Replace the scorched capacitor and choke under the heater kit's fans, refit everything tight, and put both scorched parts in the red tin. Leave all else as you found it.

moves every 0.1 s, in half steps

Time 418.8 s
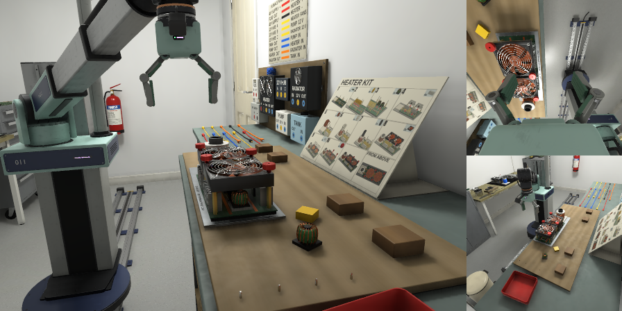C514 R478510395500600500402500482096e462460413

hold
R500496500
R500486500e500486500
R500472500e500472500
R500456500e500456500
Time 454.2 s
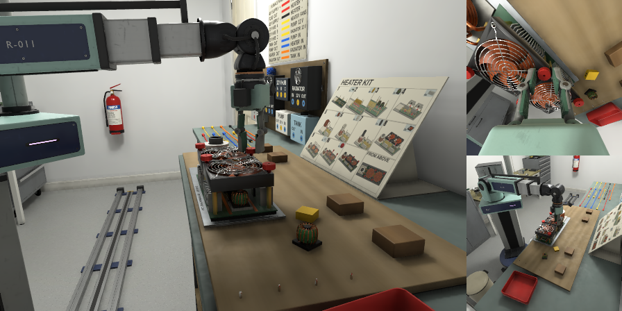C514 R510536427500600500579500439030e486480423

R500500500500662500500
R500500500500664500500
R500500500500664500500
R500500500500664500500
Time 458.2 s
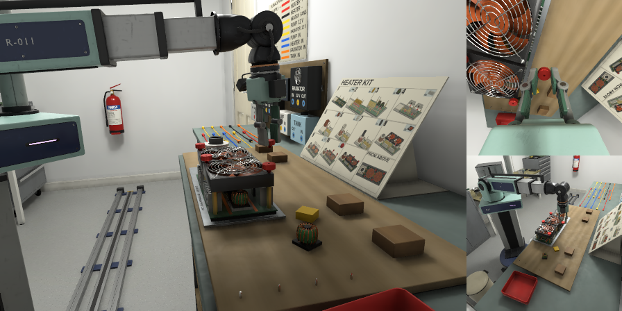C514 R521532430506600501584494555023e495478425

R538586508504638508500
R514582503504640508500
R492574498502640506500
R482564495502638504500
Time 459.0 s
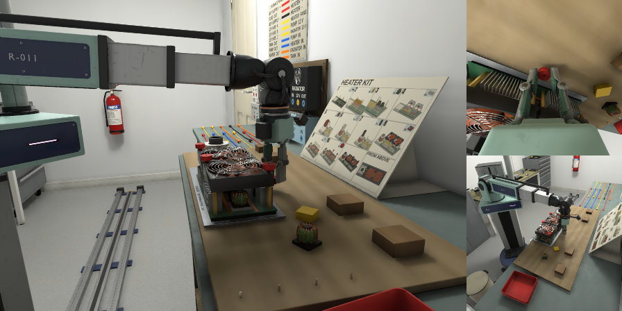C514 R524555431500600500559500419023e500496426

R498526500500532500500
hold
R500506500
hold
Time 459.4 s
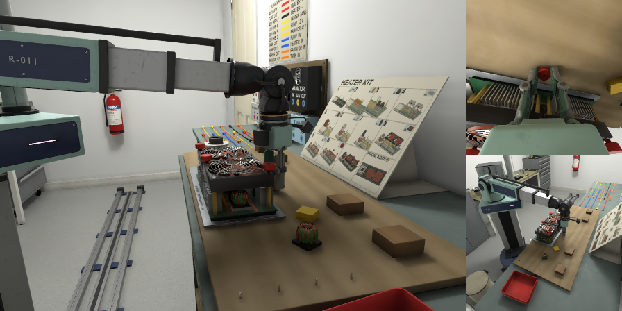C514 R524559431500600500547500412023e499499426

hold
R500500500500500500510
hold
hold
hold
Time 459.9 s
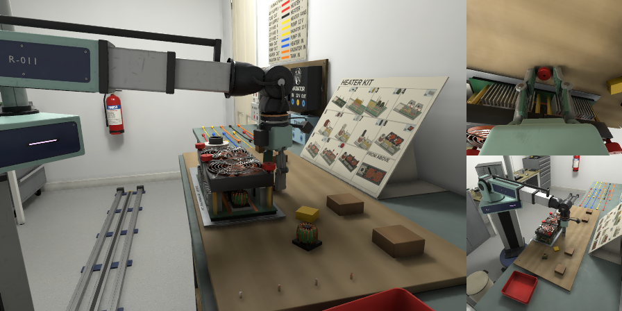C514 R524559431500600500547500412033e499499426

R500498500
R500486500500502500500
R500470500500508498500
R498444504502528496500
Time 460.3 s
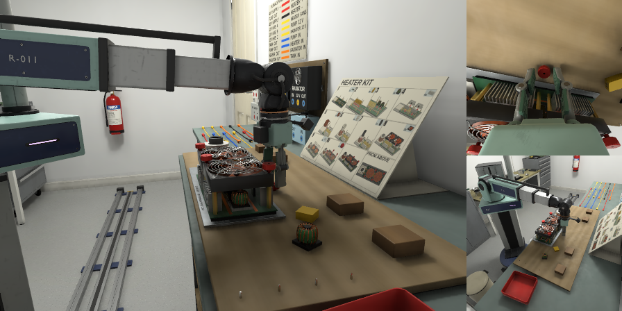C514 R524556431501600500545500411033e499497426

R494422510504552492500
R483398525507580488500
R472380541509602486500
R460376554513616487500
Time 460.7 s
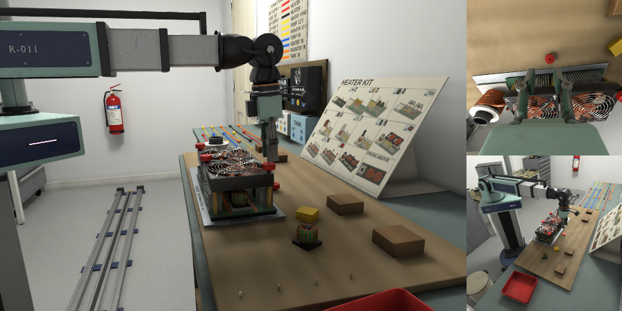C514 R521539435507600502503501400033e494485428

R447380562517620489500
R433392565520622491500
R421404563522622493500
R404424550524622495500
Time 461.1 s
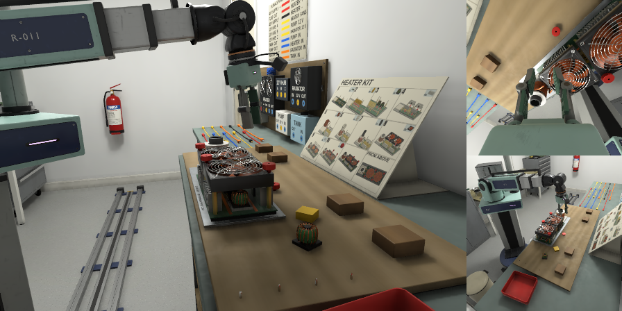C514 R510522445515599505441513421033e480470434

R388446535524622499500
R379478521522624505500
R381508513520626511500
R398534505517628517500
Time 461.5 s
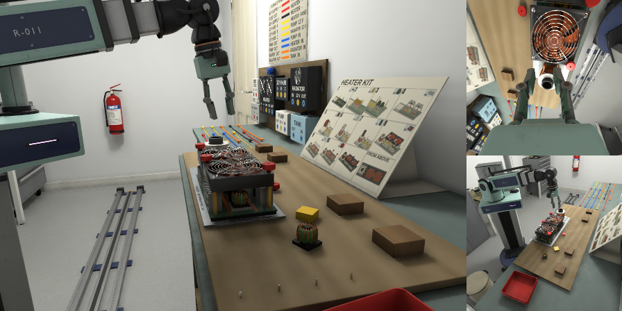C514 R492519448516599505404517478033e462466436

R414548502515630521500
R436556501511630523500
R454560502507630522500
R470558503501622520500
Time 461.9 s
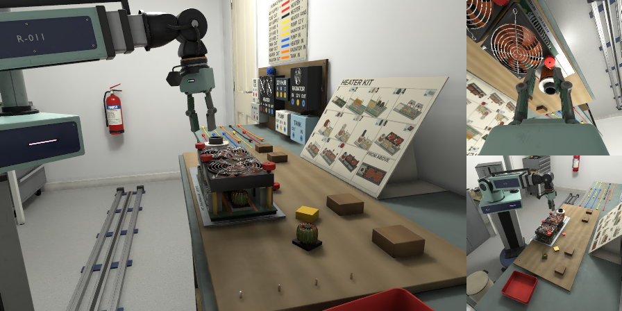C514 R482528448507600503412505547033e455472437

R480554501499608518500
R490548500497578514500
R496542500498550508500
R498530500
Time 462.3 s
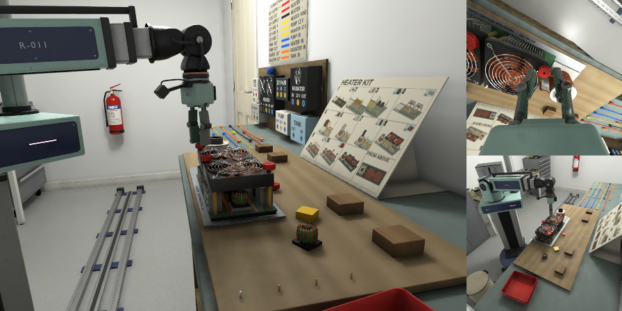C514 R480535449500600500439500579033e456479439

R500518500500512502479
R500508500500504500500
hold
hold
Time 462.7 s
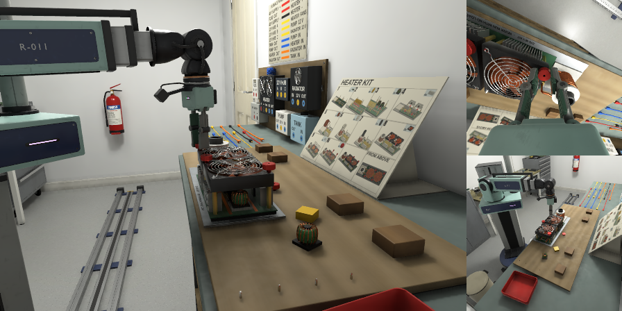C514 R480537449500600500442500581022e457480439

hold
hold
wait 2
R500500500500450500500
R500500500500400500500
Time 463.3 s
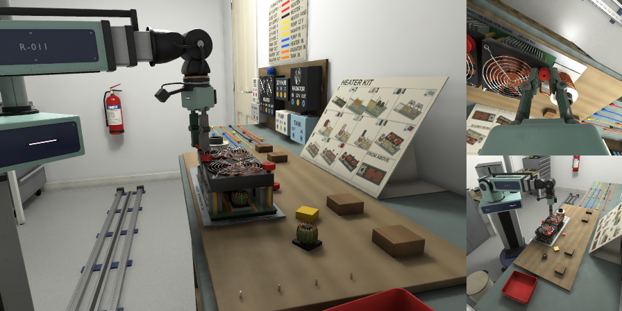C514 R480537449500600500432500574022e457480439

R500500500500360500500
R500500500500346500500
R500500500500340500500
R500500500500338500500
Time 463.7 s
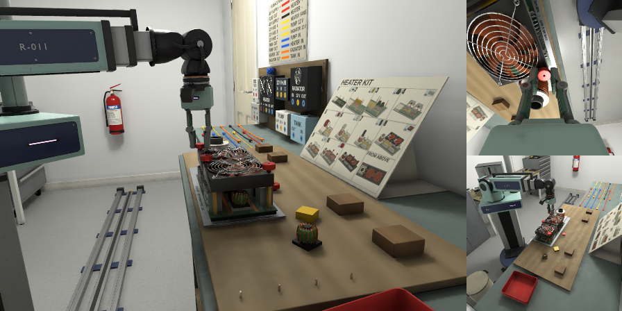C514 R480537449500600500400500499022e457480439

R500500500500336500500
R500500500500336500500
R500500500500336500500
R500500500500338500500
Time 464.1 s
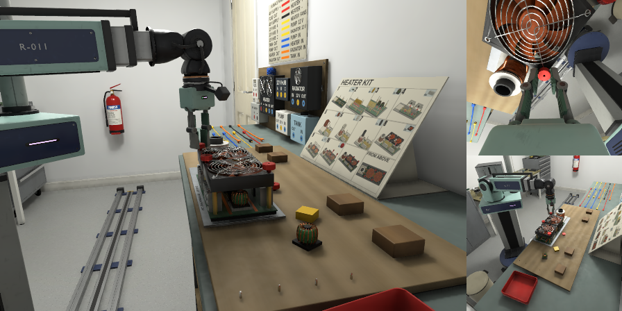C514 R480537449500600500438500421022e457480439

R500500500500338500500
R500500500500338500500
R500500500500336500500
R500500500500336500500
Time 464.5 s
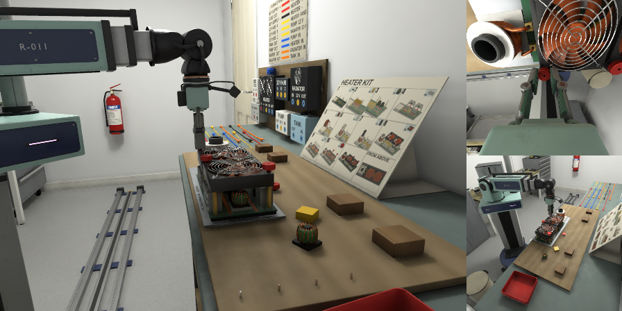C514 R480537448500600500523500403022e457480439

R500500500500336500500
R500500500500336500500
R500500500500338500500
R500500500500338500500
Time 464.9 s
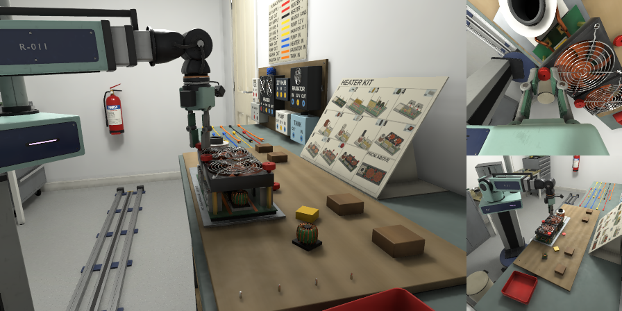C514 R480537448500600500585500447022e457480439

R500500500500338500500
R500500500500336500500
R500500500500336500500
R500500500500336500500
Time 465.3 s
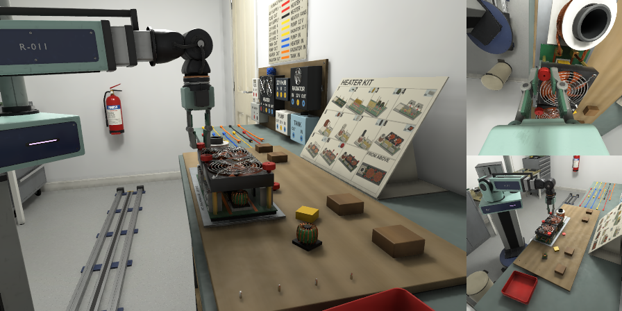C514 R480537448500600500590500544022e457480439

R500500500500336500500
R500500500500336500500
R500500500500338500500
R500500500500346500500
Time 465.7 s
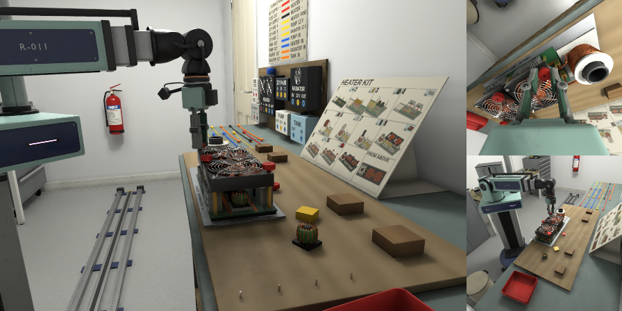C514 R480537448500600500532500595022e457480439

R500500500500388500500
R500500500500434500500
hold
hold
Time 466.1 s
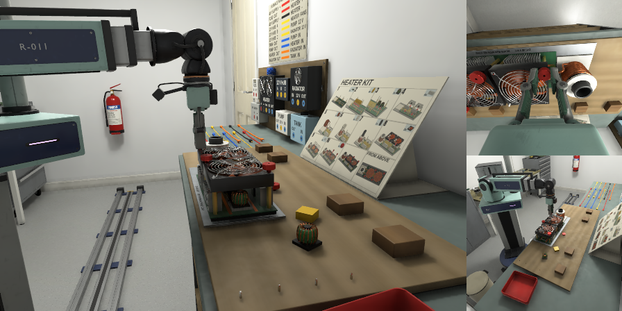C514 R480537448500600500484500599022e457480439

hold
hold
R500500500500550500510
R500500500500600500509
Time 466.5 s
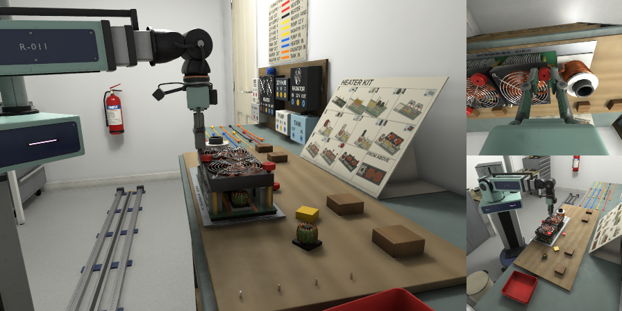C514 R480537448500600500495500600023e457480439

R500500500500640500500
R500500500500654500500
R500500500500660500500
R500500500500662500500
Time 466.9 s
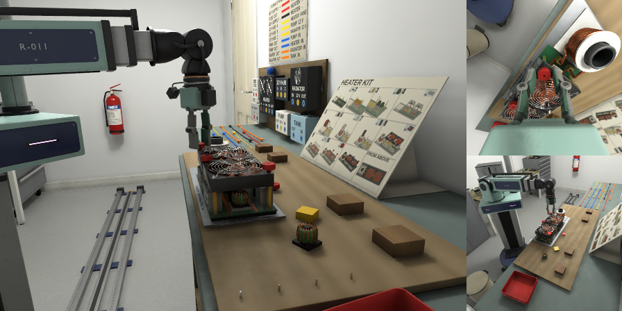C514 R480537448500600500571500571031e457480439

R500500500500664500500
R500500500500664500500
R500500500500662500500
R500500500500662500500
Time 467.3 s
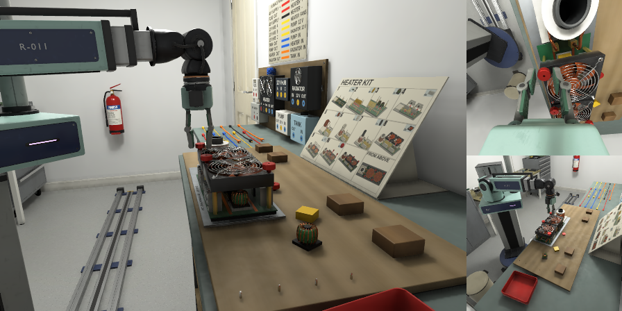C514 R480537448500600500599500489031e457480439

R500500500500662500500
R500500500500664500500
R500500500500664500500
R500500500500664500500
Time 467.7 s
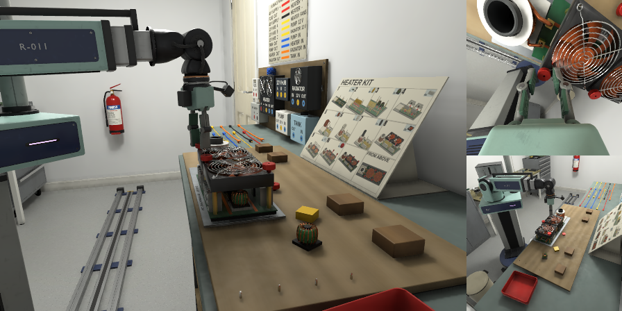C514 R480537448500600500553500415031e457480439

R500500500500662500500
R500500500500662500500
R500500500500662500500
R500500500500664500500
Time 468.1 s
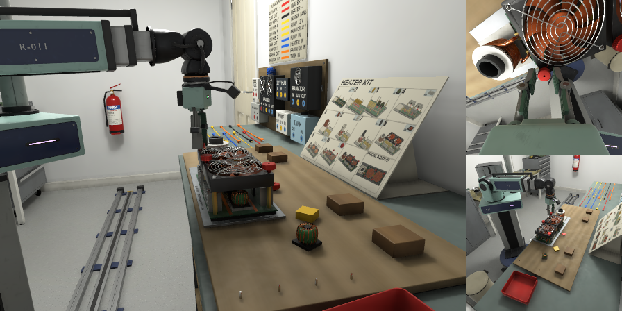C514 R480537448500600500467500405031e457480439

R500500500500664500500
R500500500500662500500
R500500500500662500500
R500500500500662500500
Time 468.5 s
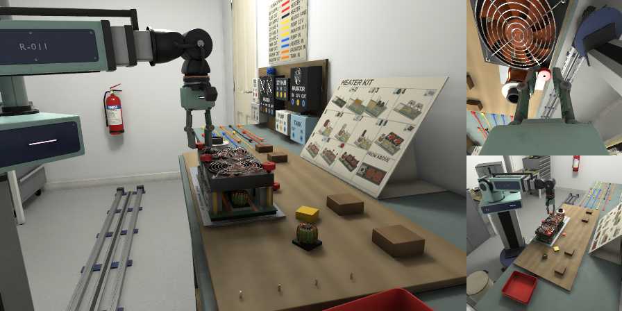C514 R480537448500600500406500466031e457480439

R500500500500664500500
R500500500500664500500
R500500500500664500500
R500500500500646498487
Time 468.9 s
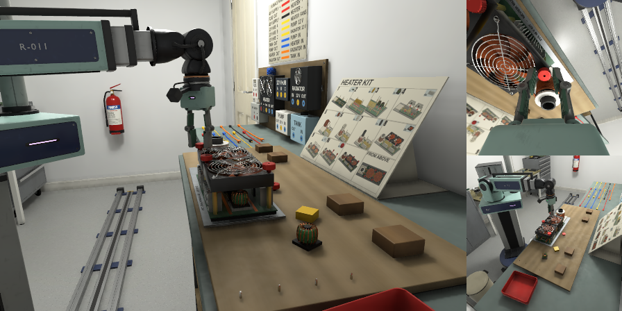C514 R480537448500600500410500543031e457480439

R500500500500564498500
R500500500500468500500
R500500500500392500500
R500500500500356500500
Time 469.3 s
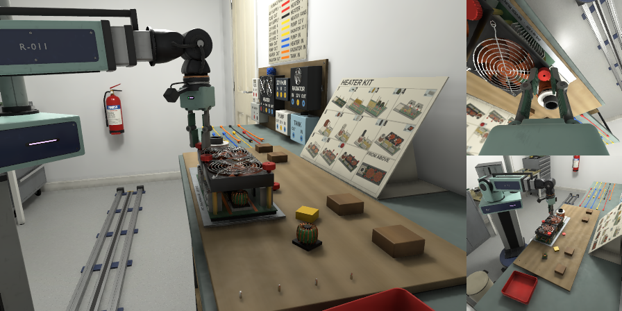C514 R480537449500600500414500550022e457480439

R500500500500342500500
R500500500500338500495
R500500500500338500500
R500500500500338500500
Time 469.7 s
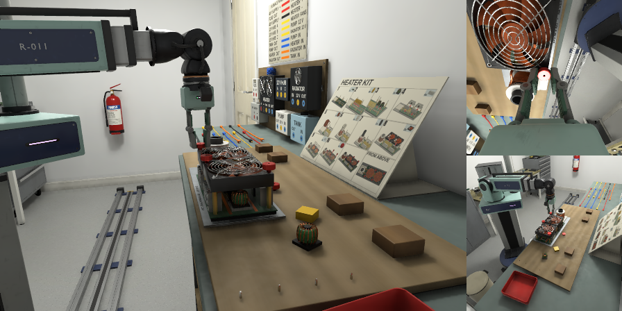C514 R480537449500600500410500456022e457480439

R500500500500336500500
R500500500500336500500
R500500500500336500500
R500500500500338500500
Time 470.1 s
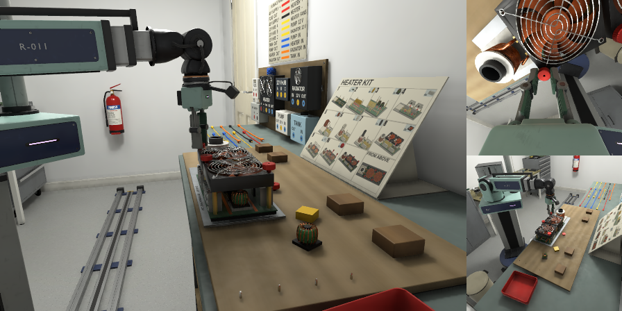C514 R480537448500600500479500402022e457480439

R500500500500338500500
R500500500500336500500
R500500500500336500500
R500500500500336500500
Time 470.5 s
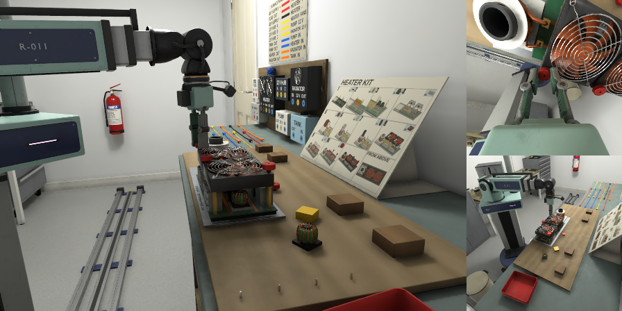C514 R480537448500600500563500422022e457480439

R500500500500338500500
R500500500500338500500
R500500500500336500500
R500500500500336500500
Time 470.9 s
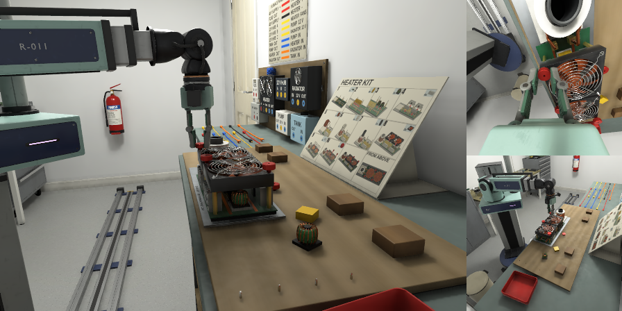C514 R480536448500600500600500501022e457480439

R500500500500336500500
R500500500500338500500
R500500500500338500500
R500500500500338500500
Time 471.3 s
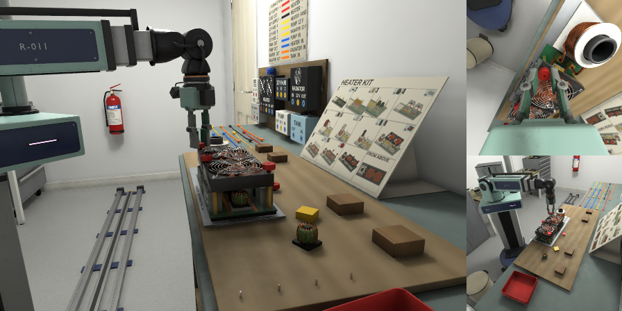C514 R480536448500600500562500578022e457480439

R500500500500336500500
R500500500500344500500
R500500500500386500500
R500500500500434500500
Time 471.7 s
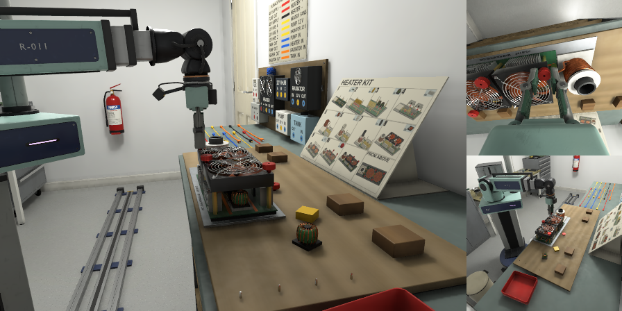C514 R480536448500600500490500600022e457480439

hold
hold
hold
hold
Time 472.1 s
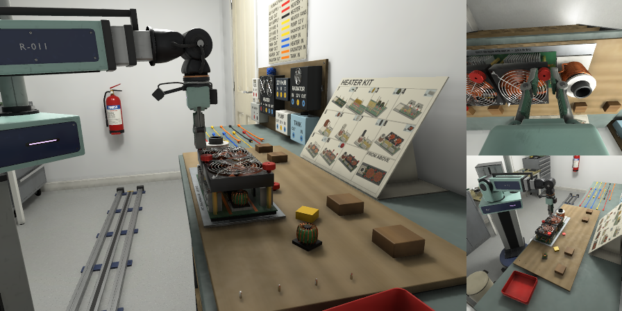C514 R480536448500600500483500599022e457480439

R500500500500550500510
R500500500500600500508
R500500500500640500500
R500500500500654500500
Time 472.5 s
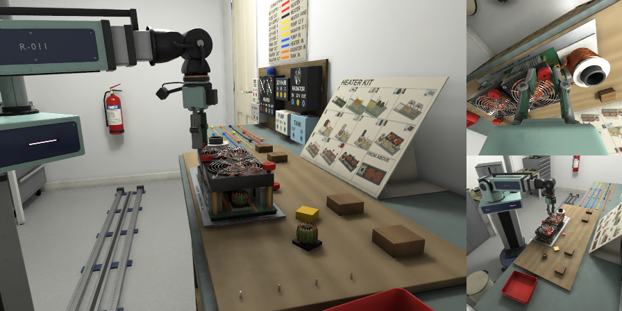C514 R480536448500600500523500597030e457480439

R500500500500660500500
R500500500500662500500
R500500500500664500500
R500500500500664500500
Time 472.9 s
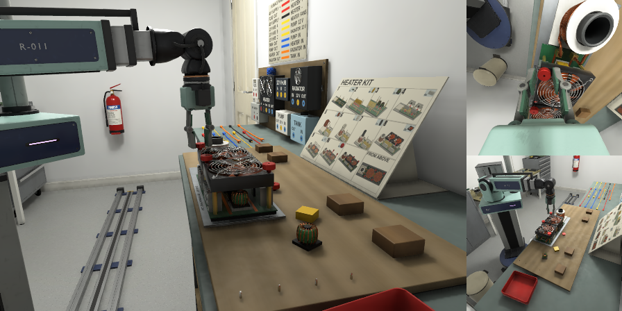C514 R480536448500600500590500543030e457480439

R500500500500662500500
R500500500500662500500
R500500500500662500500
R500500500500664500500
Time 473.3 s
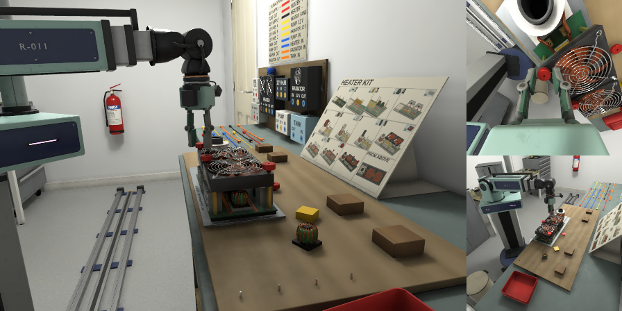C514 R480536448500600500585500447030e457480439

R500500500500664500500
R500500500500664500500
R500500500500662500500
R500500500500662500500
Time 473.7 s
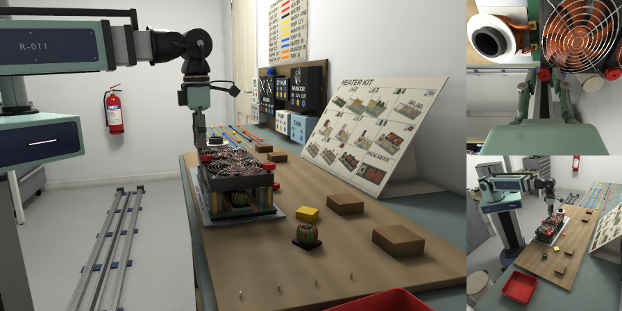C514 R480536448500600500511500401030e457480439

R500500500500662500500
R500500500500664500500
R500500500500664500500
R500500500500664500500
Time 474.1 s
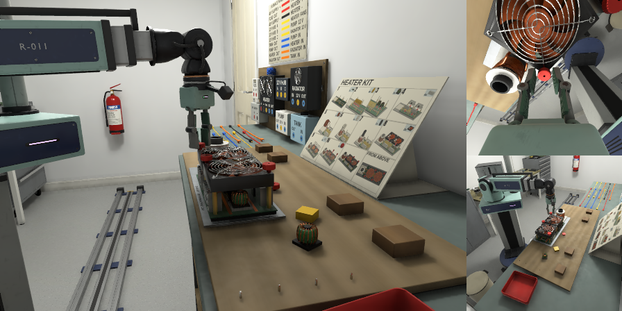C514 R480536448500600500438500422030e457480439

R500500500500662500500
R500500500500662500500
R500500500500662500500
R500500500500664500500
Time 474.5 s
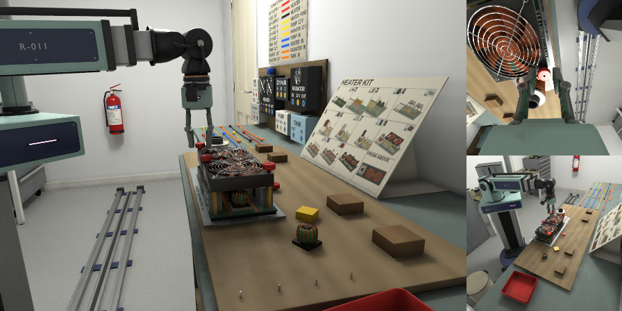C514 R480536448500600500401500511030e457480439

R500500500500664500500
R500500500500646500487
R500500500500564500500
R500500500500468500500
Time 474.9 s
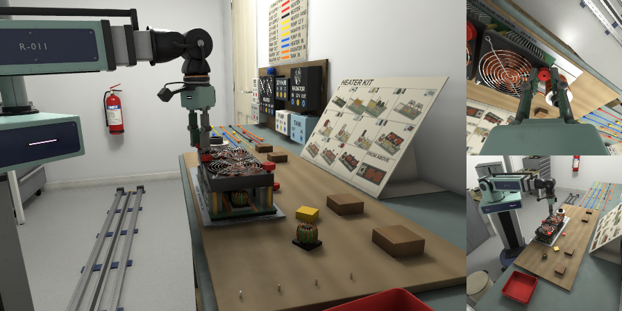C514 R480536448500600500426500568022e457480439

R500500500500392500500
R500500500500356500500
R500500500500342500500
R500500500500338500500
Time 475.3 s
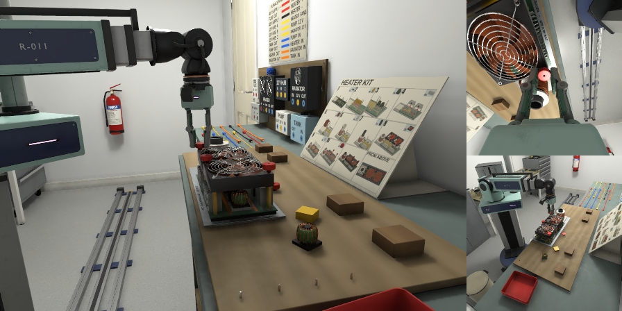C514 R480536449500600500401500510022e457480439

R500500500500338500500
R500500500500338500500
R500500500500338500500
R500500500500336500500
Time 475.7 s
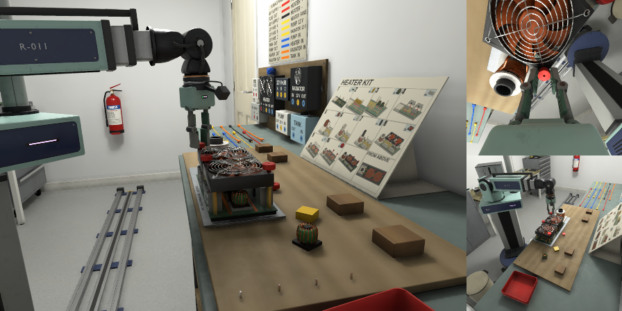C514 R480536448500600500438500422022e457480439

R500500500500336500500
R500500500500336500500
R500500500500336500500
R500500500500336500500
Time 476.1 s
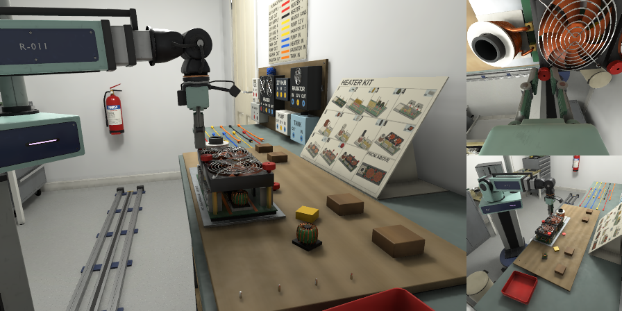C514 R480536448500600500523500403022e457480439

R500500500500338500500
R500500500500338500500
R500500500500338500500
R500500500500336500500
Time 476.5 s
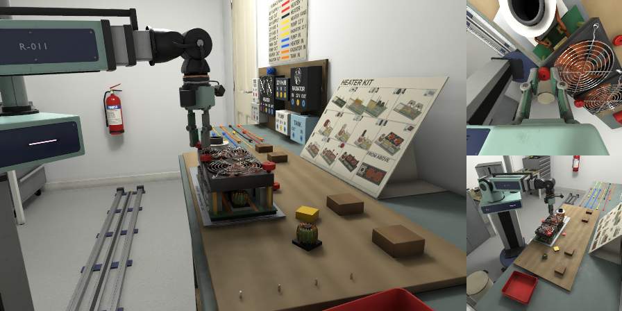C514 R480536448500600500590500457022e457480439

R500500500500336500500
R500500500500336500500
R500500500500338500500
R500500500500338500500
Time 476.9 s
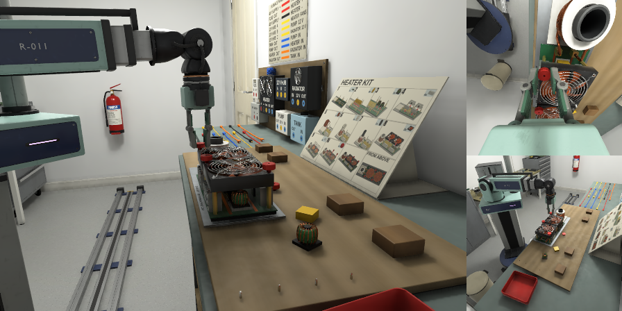C514 R480536448500600500590500544022e457480439

R500500500500336500500
R500500500500336500500
R500500500500336500500
R500500500500346500500
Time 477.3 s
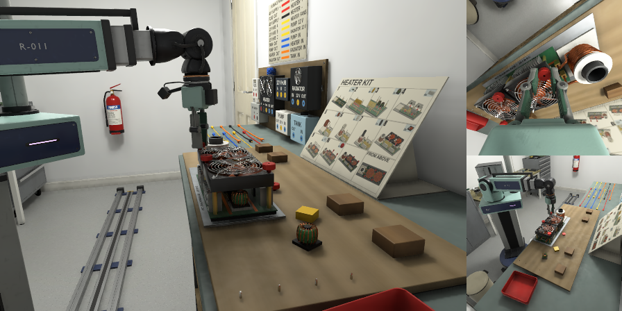C514 R480536448500600500522500598022e457480439

R500500500500386500500
hold
hold
hold
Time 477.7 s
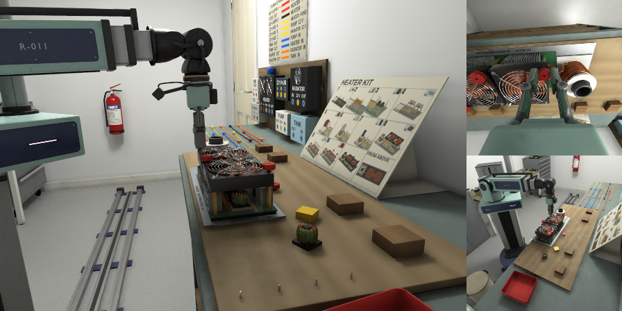C514 R480536448500600500484500599022e457480439

hold
hold
R500500500500548500510
R500500500500598500508
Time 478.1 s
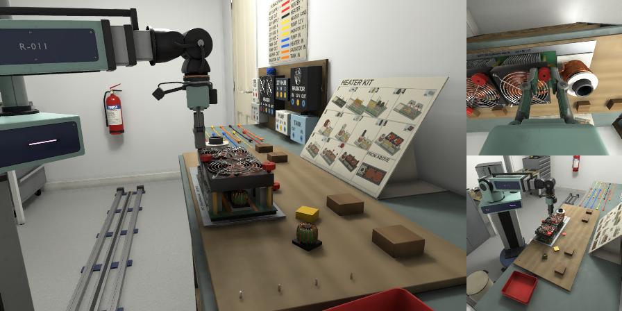C514 R480536448500600500495500600030e457480439

R500500500500638500500
R500500500500656500500
R500500500500660500500
R500500500500662500500
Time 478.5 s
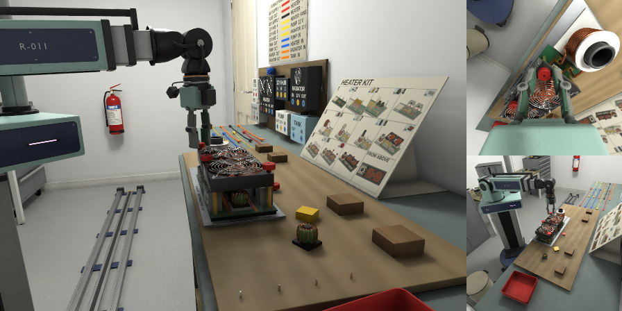C514 R480536448500600500571500571030e457480439

R500500500500662500500
R500500500500664500500
R500500500500664500500
R500500500500664500500
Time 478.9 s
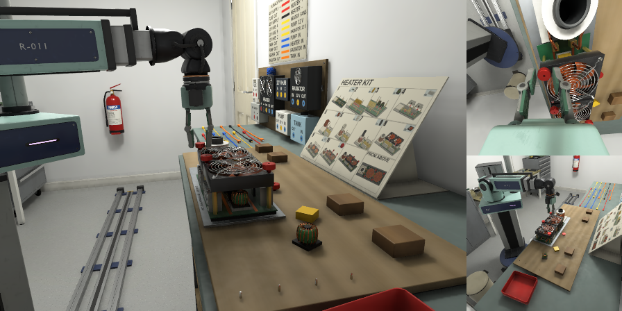C514 R480536448500600500599500489030e457480439

R500500500500662500500
R500500500500662500500
R500500500500662500500
R500500500500664500500
